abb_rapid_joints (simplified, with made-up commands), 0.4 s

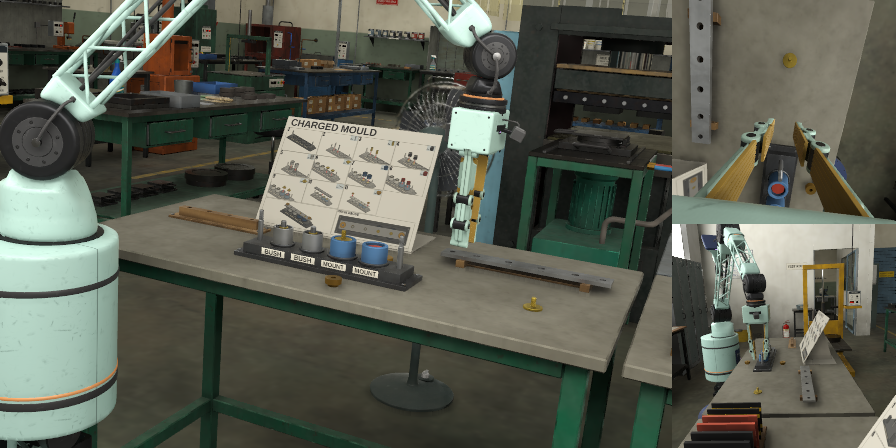R joints 60 37 97 1 48 -151, 432 -678 127, 0 3 -100, -100 0 0, 39. Torso joints 83. Base. Camera -1044 -1097 481, 88 42 -23, 44 -89 8
MoveAbsJ [59.6,36.5,96.8,1.0,47.9,-150.5], v10, fine, tool0;
g_MoveTo 38.9;
Set_torso [82.6];
Set_base [0.0,0.0,0.0];

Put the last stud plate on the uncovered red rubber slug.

MoveAbsJ [62.6,43.3,84.5,0.4,52.3,-153.0], v300, fine, tool0;
g_MoveTo 45.8;
Set_base [-0.1,0.0,0.0];
